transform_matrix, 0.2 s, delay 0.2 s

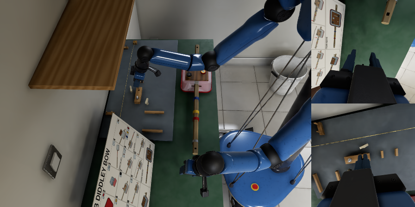R 697 -301 80, 30 -7 -95, -23 -97 0, 4. L 547 233 108, 27 -29 -92, -92 20 -34, 44. Base. Camera 666 637 1142, -4 -60 -80, -98 16 -8
right matrix: 0.925 -0.232 0.300 0.697 -0.221 -0.973 -0.069 -0.301 0.308 -0.003 -0.951 0.080; gripper: 0.004
left matrix: -0.282 -0.919 0.274 0.547 -0.935 0.199 -0.294 0.233 0.216 -0.339 -0.916 0.108; gripper: 0.044
base: 0.000 0.000 0.000

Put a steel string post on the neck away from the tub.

right matrix: 0.948 -0.078 0.309 0.677 -0.075 -0.997 -0.021 -0.258 0.309 -0.003 -0.951 0.122; gripper: 0.000
left matrix: -0.282 -0.919 0.274 0.547 -0.935 0.199 -0.295 0.233 0.216 -0.339 -0.916 0.108
